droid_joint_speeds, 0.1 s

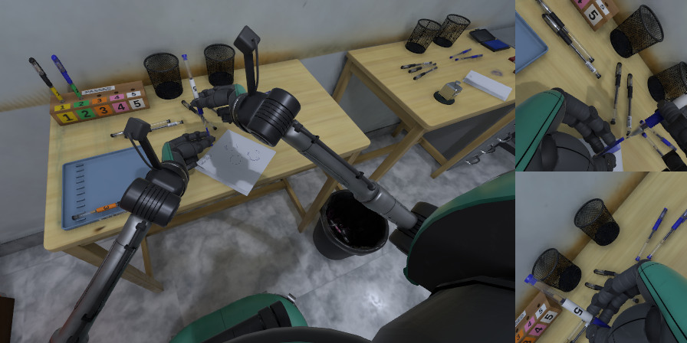R joints 22 34 -27 129 7 -69 126, 547 -103 900, 58 71 -40, 63 -70 -33, 5, tips 15 36 124, 24 56 125, 6 57 125, -10 43 56, -22 42 51. L joints 20 12 -45 113 -8 -54 131, 507 -96 829, 41 -88 -25, -75 -48 46, 5, tips 15 -36 124, 24 -56 125, 6 -56 125, -10 -43 56, -22 -42 51. Torso joints 194. Base. Head -24 46. Camera 151 -33 1228, 49 -28 -83, -40 -91 8

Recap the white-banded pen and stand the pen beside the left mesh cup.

[-0.08, 0.01, 0.00, 0.01, -0.05, 0.05, 0.02, 1.00, 0.000, 0.000, 0.000, 0.000, 0.000, 0.000, 0.000, 0.000, 0.000, 0.000, 0.000, 0.000, 0.000, 0.000, 0.000, 0.03, 0.00, 0.01, 0.01, 0.04, -0.03, -0.02, 1.00, 0.000, 0.000, 0.000, 0.000, 0.000, 0.000, 0.000, 0.000, 0.000, 0.000, 0.000, 0.000, 0.000, 0.000, 0.000, 0.000, 0.000, 0.000, 0.00, 0.00, 0.00]
